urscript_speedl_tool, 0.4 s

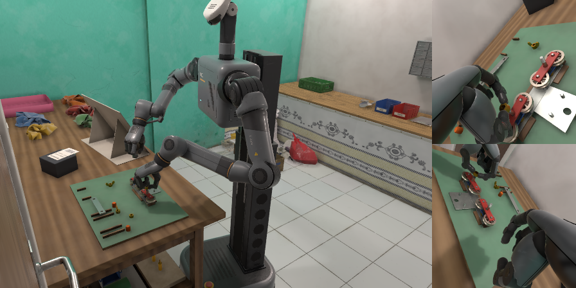R -339 634 1293, 0 100 0, -34 0 -94, 12, tips 17 26 108, 26 66 109, 6 43 75, -13 40 66. L -254 665 1061, -4 100 0, 98 4 18, 3, tips 17 -32 107, 25 -57 109, 6 -45 63, -14 -43 56. Base. Camera 1511, 1 40 92, 100 -3 0

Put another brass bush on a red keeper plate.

speedl(in_tool([0.000, 0.000, 0.000, 0.00, 0.00, 0.00]), a=5) # right
rq_move(223) # right
set_thumb([0.000, 0.000, 0.000]) # right
set_index([0.000, 0.000, 0.000]) # right
set_middle([0.000, 0.000, 0.000]) # right
set_ring([0.000, 0.000, 0.000]) # right
speedl(in_tool([0.000, 0.000, 0.020, 0.00, 0.00, 0.00]), a=5) # left
rq_move(255) # left
set_thumb([0.000, 0.000, 0.000]) # left
set_index([0.000, 0.000, 0.000]) # left
set_middle([0.000, 0.000, 0.000]) # left
set_ring([0.000, 0.000, 0.000]) # left
set_base([0.000, 0.000, 0.000])
